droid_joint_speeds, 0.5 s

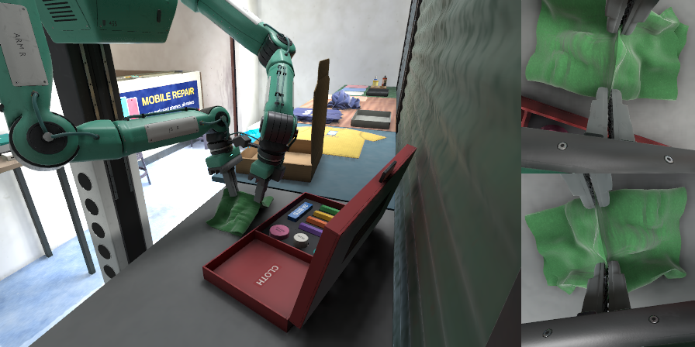R joints 18 15 -70 97 8 -85 69, 392 11 68, 26 0 -97, 1 -100 0, 3. L joints 55 12 -99 73 74 -72 -116, 473 10 68, -25 1 -97, 2 100 1, 3. Torso joints 902. Base. Camera 779 -627 448, -39 83 -40, 91 42 -1

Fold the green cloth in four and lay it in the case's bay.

[0.07, 0.07, 0.03, 0.20, 0.11, -0.13, -0.14, 1.00, 0.07, 0.06, 0.07, 0.15, 0.04, -0.09, 0.18, 0.99, 0.000, 0.000, 0.000, 0.000]
